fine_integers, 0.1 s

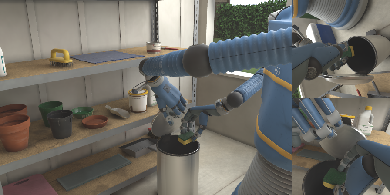R 437 -366 412, 42 19 -89, 66 -74 15, 51, tips 26 34 198, 37 111 200, 7 112 199, -22 106 194. L 583 -362 564, 20 -73 -66, 89 -15 43, 0, tips 106 -152 127, 41 -130 167, 9 -135 177, -24 -126 169. Camera 524 1025 1068, 10 -95 -30, -99 -10 -3
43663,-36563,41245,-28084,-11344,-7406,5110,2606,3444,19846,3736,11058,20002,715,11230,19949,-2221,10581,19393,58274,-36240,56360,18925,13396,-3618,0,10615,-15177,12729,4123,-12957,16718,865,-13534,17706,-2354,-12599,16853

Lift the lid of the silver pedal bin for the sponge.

46555,-34775,39845,-27975,-11354,-7571,3609,2625,3772,19811,3730,10855,19961,720,11099,19858,-2217,10550,19383,58276,-36237,56356,18918,13392,-3637,0,10623,-15171,12731,4126,-12961,16711,868,-13538,17699,-2351,-12593,16844
